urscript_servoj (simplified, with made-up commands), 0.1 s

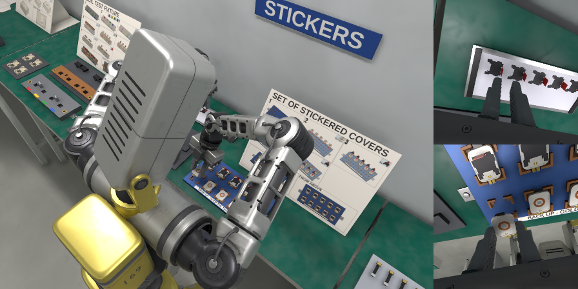R joints 110 -4 -121 92 -42 55 -106, 304 92 62, -34 14 -93, -9 -99 -11, 29. L joints 92 39 -103 59 -76 78 -155, 568 296 58, 0 -13 -99, 12 -98 13, 14. Torso joints 371. Base. Camera -105 -349 899, 49 42 -76, 65 -76 0
right: servoj([1.9252, -0.0719, -2.1122, 1.6045, -0.7332, 0.9684, -1.8486])
right: rq_move(188)
left: servoj([1.6058, 0.6891, -1.7979, 1.0360, -1.3202, 1.3687, -2.7053])
left: rq_move(223)
set_torso([0.371])
set_base([0.000, 0.000, 0.0000])

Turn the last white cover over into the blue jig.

right: servoj([1.8972, -0.1647, -2.1314, 1.5117, -0.7435, 1.0539, -1.8671])
right: rq_move(193)
left: servoj([1.6052, 0.6382, -1.8360, 1.0080, -1.3890, 1.3665, -2.7233])
set_base([0.000, 0.000, 0.0002])
